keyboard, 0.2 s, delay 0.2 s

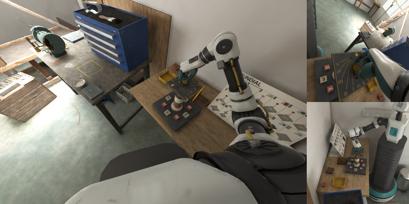R 163 397 403, 2 100 -1, -99 2 11, 5, tips 3 32 125, 27 60 125, 6 45 69, -10 42 62, -21 40 56. Base. Camera 679, 0 82 57, 100 0 0

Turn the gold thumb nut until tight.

> x5 thumb 2 1 -1 index -3 1 0
